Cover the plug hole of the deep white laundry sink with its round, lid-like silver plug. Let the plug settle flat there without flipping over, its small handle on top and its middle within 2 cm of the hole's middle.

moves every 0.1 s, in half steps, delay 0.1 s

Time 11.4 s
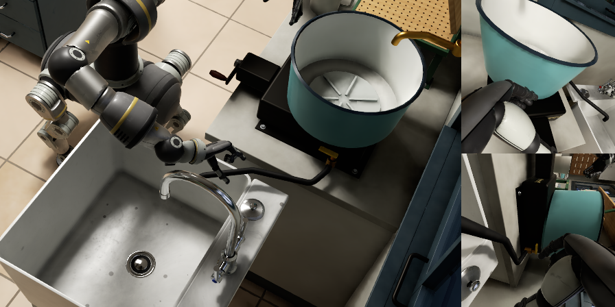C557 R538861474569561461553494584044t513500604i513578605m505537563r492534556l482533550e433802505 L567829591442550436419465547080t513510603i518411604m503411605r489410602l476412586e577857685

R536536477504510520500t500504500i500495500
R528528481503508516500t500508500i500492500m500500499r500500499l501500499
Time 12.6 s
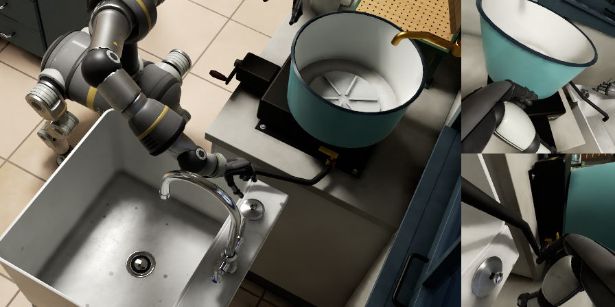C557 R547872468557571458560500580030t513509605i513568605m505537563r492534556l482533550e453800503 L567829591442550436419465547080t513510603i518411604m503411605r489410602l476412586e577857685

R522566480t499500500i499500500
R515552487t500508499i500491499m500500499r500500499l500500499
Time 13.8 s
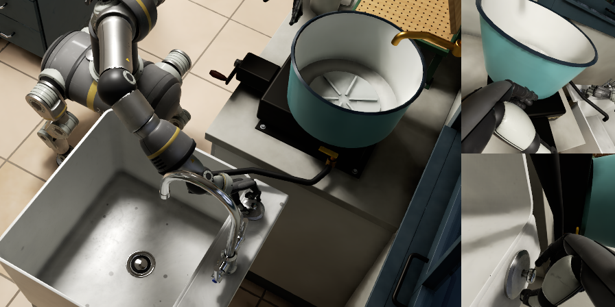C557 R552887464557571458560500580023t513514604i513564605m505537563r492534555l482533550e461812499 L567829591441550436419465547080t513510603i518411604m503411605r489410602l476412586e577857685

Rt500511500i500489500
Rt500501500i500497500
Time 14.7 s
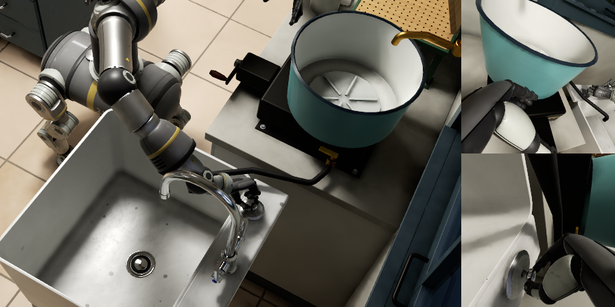C557 R552886464557571458560500580007t513526604i513553605m505537559r492534552l483533548e461812499 L567829591441550436419465547080t513510603i518411604m503411605r489410602l476412586e577857685

R500458500i502485495r500500498l500500498
hold
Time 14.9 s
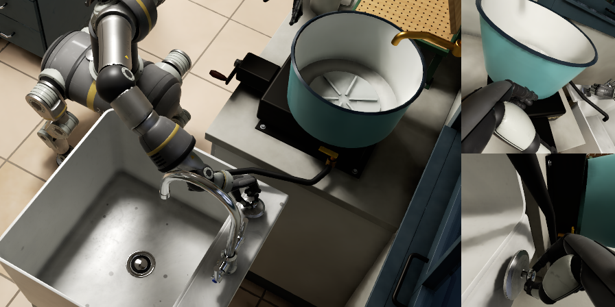C557 R552883464557571458560500580007t513525604i513553605m505537558r492534552l483533547e460809500 L567829591441550436419465547080t513510603i518411604m503411605r489410602l476412586e577857685

R500498500m500500498r500500498l500500498
hold
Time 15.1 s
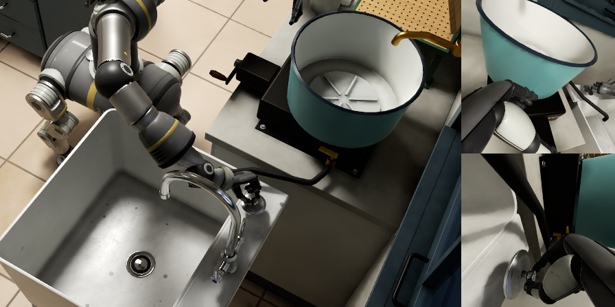C557 R552879464557571458560500580006t513526604i513553605m506537556r492533550l482533546e460807501 L567829591441550436419465547080t513510603i518411604m503411605r489410602l476412586e577857685

hold
Rt501515495i503484494m500500498r500501499l500501499
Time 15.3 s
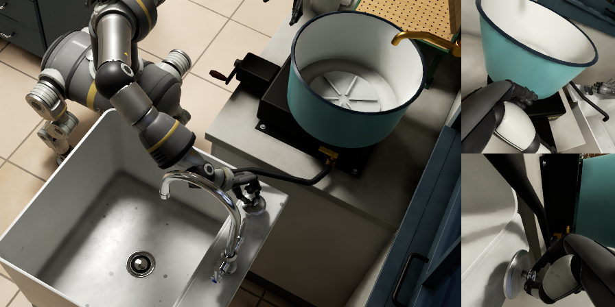C557 R552879464557571458560500580006t513526604i513553605m506537555r492533549l482533544e460807501 L567829591441550436419465547080t513510603i518411604m503411605r489410602l476412586e577857685

R496500500
R476496504500504500500
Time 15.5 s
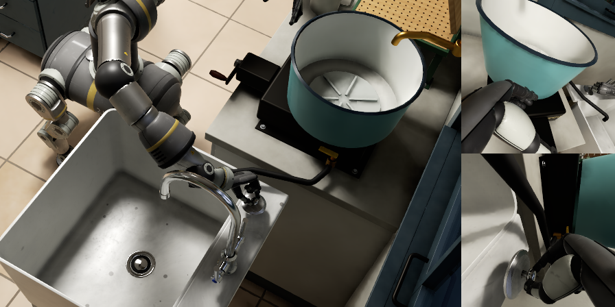C557 R552879464557571458560500580006t513526604i513553605m506537554r492534549l482533544e460807501 L567829591441550436419465547080t513510603i518411604m503411605r489410602l476412586e577857685

R450488504500510502500
R422486505502516502500m500501499r499501499l500501499
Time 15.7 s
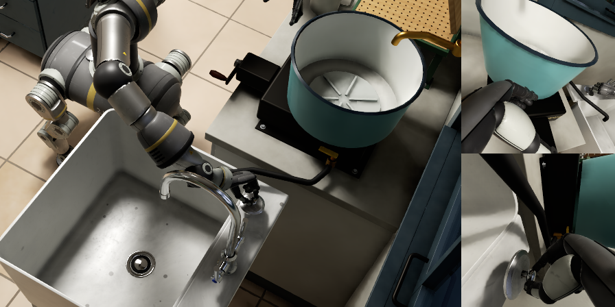C557 R550879464556571457561500580006t513526604i513553605m506537553r492534548l482534544e458807501 L567829591441550436419465547080t513510603i518411604m503411605r489410602l476412586e577857685

R408492504502522502500
R402502503502526502500
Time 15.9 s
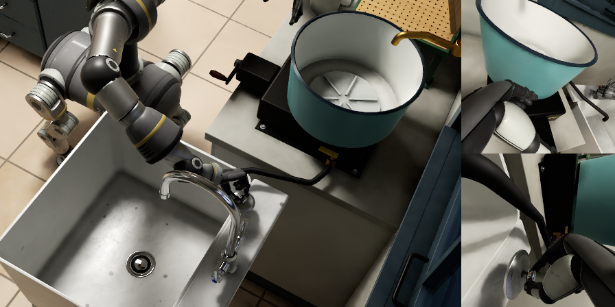C557 R542877464553571454565500576007t513526604i513553605m506537553r492534548l482534543e449804502 L567829591441550436419465547080t513510603i518411604m503411605r489410602l476412586e577857685

R402510501502528502500
R403520498502532502500
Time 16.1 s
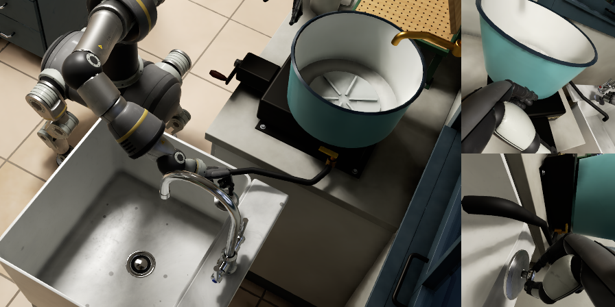C557 R531877464548572450572500569007t513526604i513553605m506538552r491535547l482535543e438803503 L567829591441550436419465547080t513510603i518411604m503411605r489410602l476412586e577857685

R409528496502534502500
R415536493502534502500
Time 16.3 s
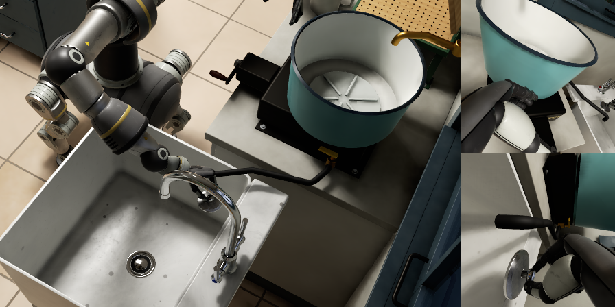C557 R520879464542572445580500560007t513526604i513553605m506538552r491535547l482535543e429803506 L567829591441550436419465547080t513510603i518411604m503411605r489410602l476412586e577857685

R419544491500534502500
R429548490500534502500
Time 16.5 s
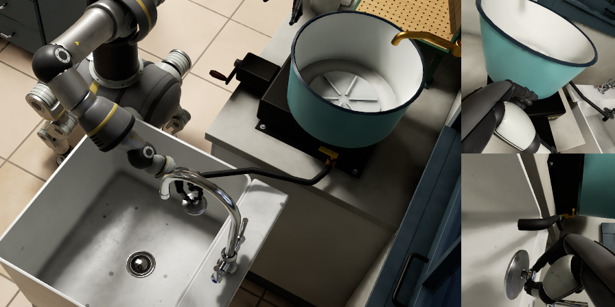C557 R510883463534573441587499549007t513526604i513553605m506538552r491535547l482535543e421805508 L567829591441550436419465547080t513510603i518411604m503411605r489410602l476412586e577857685

R439550491502532502500
R445552491502532500500
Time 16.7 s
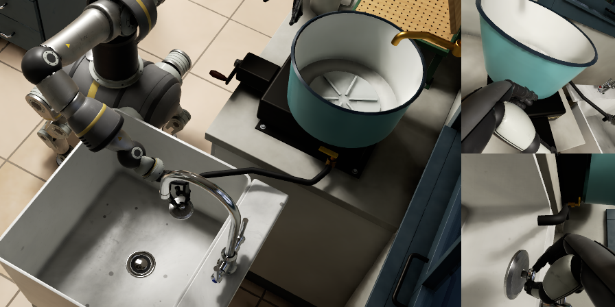C557 R504887463528573438591500540007t513526604i513553605m506538552r491535547l482535543e414810510 L567829591441550436419465547080t513510603i518411604m503411605r489410602l476412586e577857685

R449556490500532500500e461558511
R453562490500532500500
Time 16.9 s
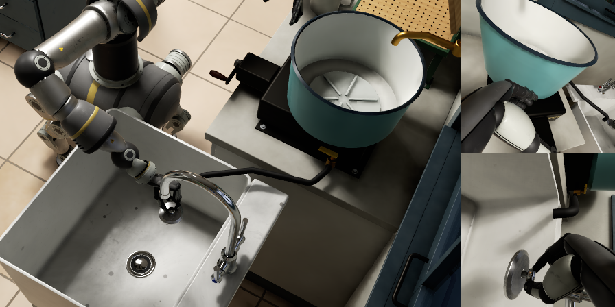C557 R495894461518574435597500526007t513526604i513553605m506538552r491535547l482535543e409816511 L567829591441550436419465547080t513510603i518411604m503411605r489410602l476412586e577857685

R455568490500534500500
R459572488500536502500
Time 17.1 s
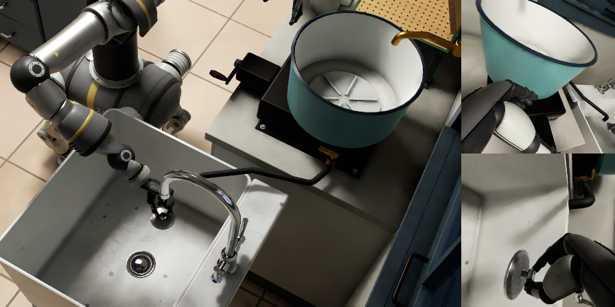C557 R491899460512574434598500517007t513526604i513553605m506538552r491535547l482535543e406822512 L567829591441550436419465547080t513510603i518411604m503411605r489410602l476412586e577857685

R461578487500536502500
R465584489500536500500
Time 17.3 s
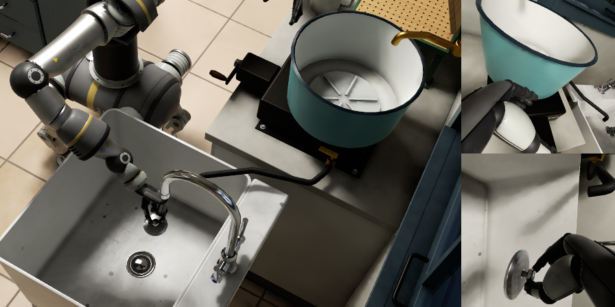C557 R486907459503574433600499504007t513526604i513553605m506538552r491535547l482535543e406827512 L567829591441550436419465547080t513510603i518411604m503411605r489410602l476412586e577857685

R471588488498534500500
R475592490498534500500
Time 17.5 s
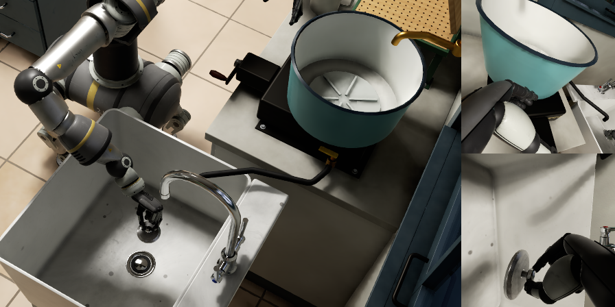C557 R481918457491574433599500487007t513526604i513553605m506538552r491535547l482535543e408831510 L567829591442550436419465547080t513510603i518411604m503411605r489410602l476412586e577857685

R481596492498532500500
R487598491498528500500
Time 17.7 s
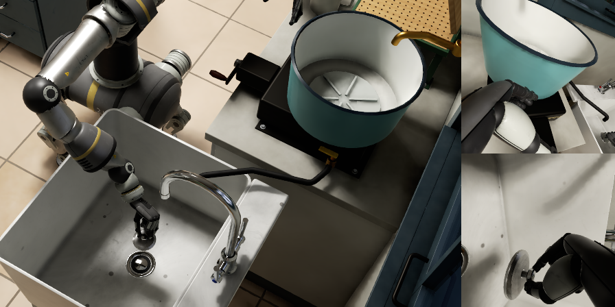C557 R479925456485574434598500478007t513526604i513553605m506538552r491535547l482535543e414835507 L567829591442550436419465547080t513510603i518411604m503411605r489410602l476412586e577857685

R491600493498524502500
R496594496498518502500
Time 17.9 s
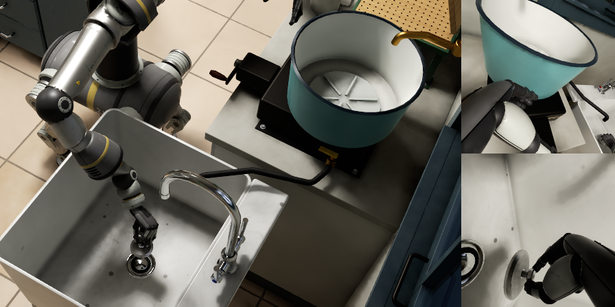C557 R476939455476573436593499464007t513526604i513553605m506538552r491535547l482535543e422841503 L567829591442550436419465547080t513510603i518411604m503411605r489410602l476412586e577857685

R500582500498510502500
R500564500
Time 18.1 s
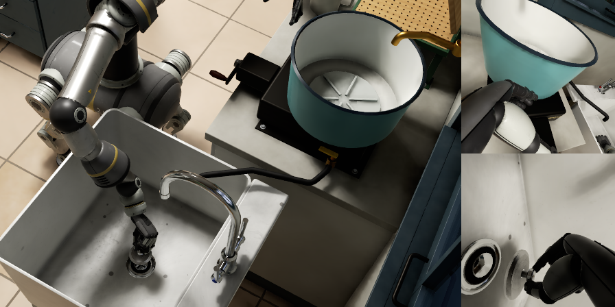C557 R476947455472573437591500459007t513526604i513553605m506538552r491535547l482535543e430848502 L567829591442550436419465547080t513510603i518411604m503411605r489410602l476412586e577857685

R500550500498498500500
R500538500498496500500e528528502
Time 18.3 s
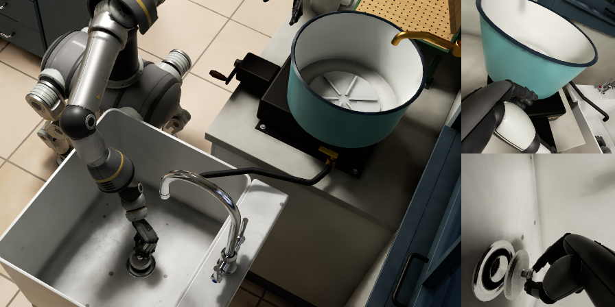C557 R475957454470572438590500456007t513526604i513553605m506538552r491535547l482535543e434854502 L567829591442550436419465547080t513510603i518411604m503411605r489410602l476412586e577857685

R500526502498496502500
R502516500
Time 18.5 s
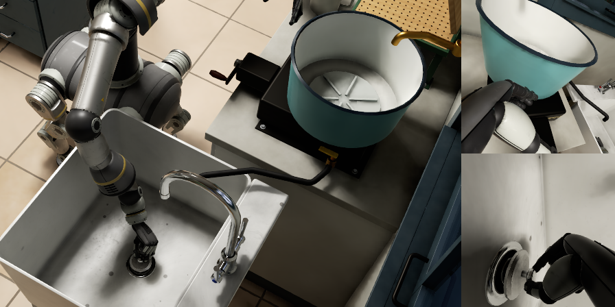C557 R475962454471571437591500458007t513526604i513553605m506538552r491535547l482535543e437857502 L567829591442550436419465547080t513510603i518411604m503411605r489410602l476412586e577857685

R500512500500498500500
R500508500
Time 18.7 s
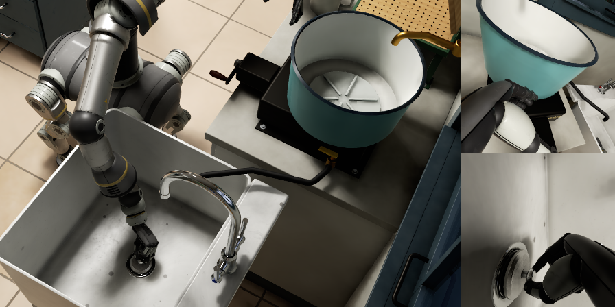C557 R476963454471571436591500459007t513526604i513553605m506538552r491535547l482535543e439858502 L567829591441550436419465547080t513510603i518411604m503411605r489410602l476412586e577857685

hold
hold
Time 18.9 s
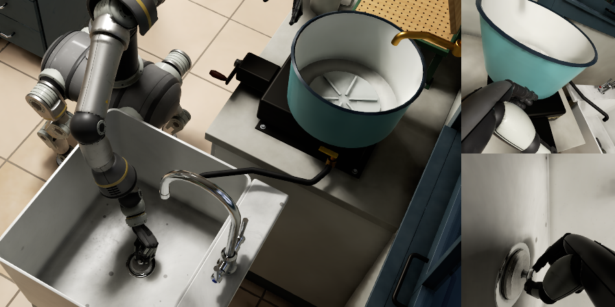C557 R476964454471571436591500459007t513526604i513553605m506538552r491535547l482535543e439859502 L567829591442550436419465547080t513510603i518411604m503411605r489410602l476412586e577857685

hold
R500498500t501508498i501492498r500501500
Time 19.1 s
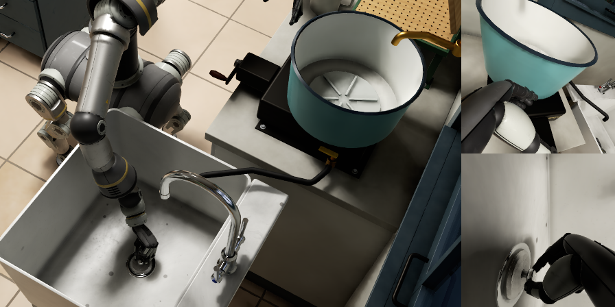C557 R476964454471571436591500459007t513526604i513553605m506538552r491535547l482535543e439859502 L567829591441550436419465547080t513510603i518411604m503411605r489410602l476412586e577857685

Rt500499500i500499500r500500499
R500496500i500501500r500499500
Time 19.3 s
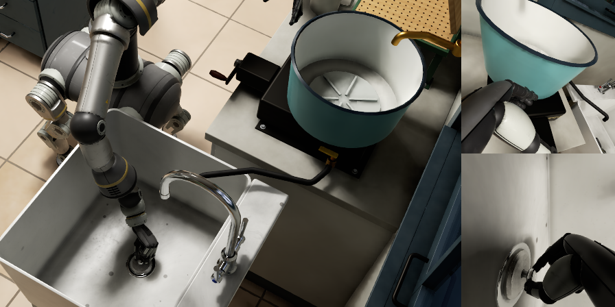C557 R476964454471571436591500459007t513526604i513553605m506538552r491535547l482535543e439859502 L567829591441550436419465547080t513510603i518411604m503411605r489410602l476412586e577857685

Rr500499500
R500496500t500500499i500501500
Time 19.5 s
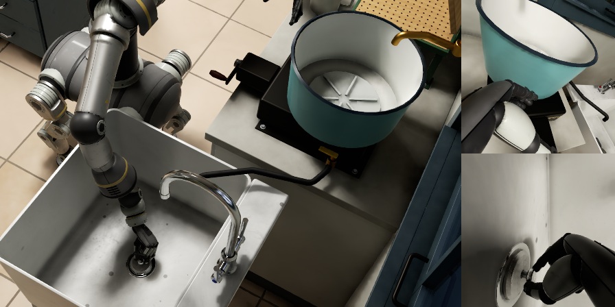C557 R476964454471571436591500459009t513524604i513554605m506538552r491535547l482535543e439859502 L567829591441550436419465547080t513510603i518411604m503411605r489410602l476412586e577857685

R500492500t500499500i500501500r500501500
R500476500t500495500i500505500
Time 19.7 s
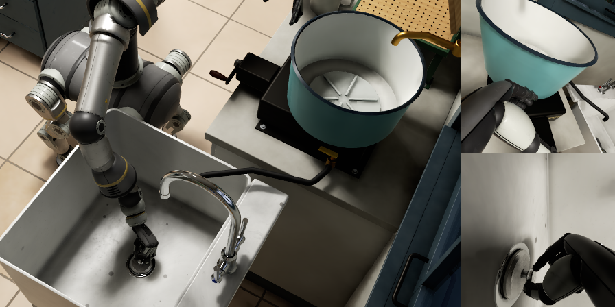C557 R476964455471571436591500459010t513524604i513555605m506538552r491534547l482535543e439859502 L567829591441550436419465547080t513510603i518411604m503411605r489410602l476412586e577857685

R500458500t500490501i500509500m500499504r500500502l500499501
R500432500498502500500t500488500i500512500m500499505r500500504l500498504
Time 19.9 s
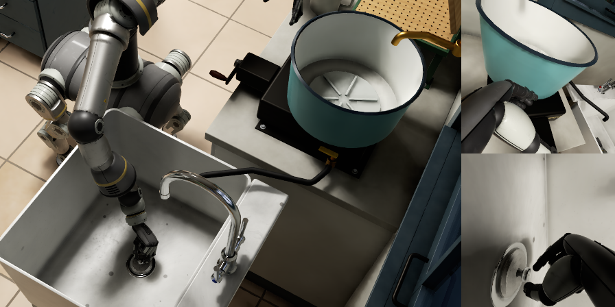C557 R476961455471571436591500459012t513523604i513556605m506538552r491535547l482535543e437857502 L567829591441550436419465547080t513510603i518411604m503411605r489410602l476412586e577857685

R498410500498504500500t500487500i500513500r500499504l500499503
R498400500500504500500t500491500m500500505r500499506l501499505
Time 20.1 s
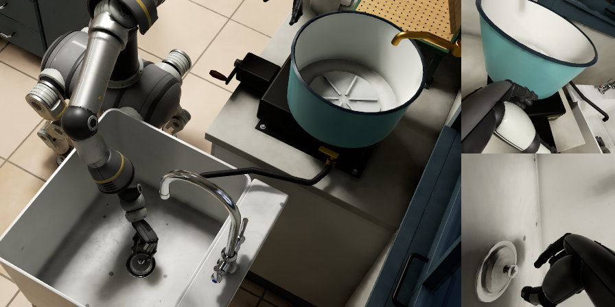C557 R476954454471571435591500459022t513516604i513563605m506537555r492535549l481534544e433852502 L567829591441550436419465547080t513510603i518411604m503411605r489410602l476412586e577857685

R498400502500504500500m500500505
R498400502500504500500i499501500r500500504l501500503
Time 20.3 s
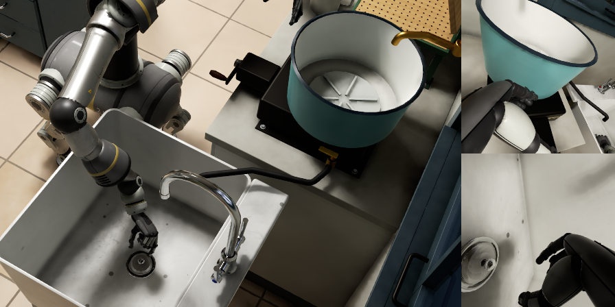C557 R475946455470570436590500457030t513510604i513569605m506537557r492534551l481533546e426845502 L567829591441550436419465547080t513510603i518411604m503411605r489410602l476412586e577857685

R496400502500504500500m500500503
R496400502500504500500l500500501
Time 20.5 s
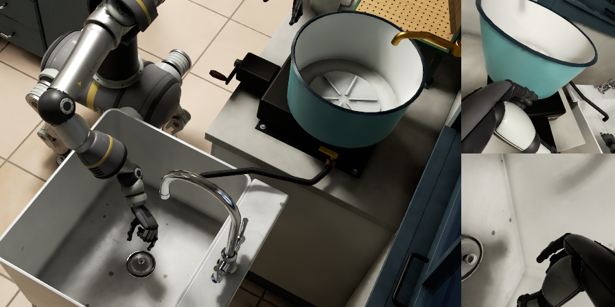C557 R475932455469570436590500456035t513507604i513572605m506537561r492534555l482533549e419839504 L567829591441550436419465547080t513510603i518411604m503411605r489410602l476412586e577857685

R496400502500504500500e442466531
R496402504e449474533
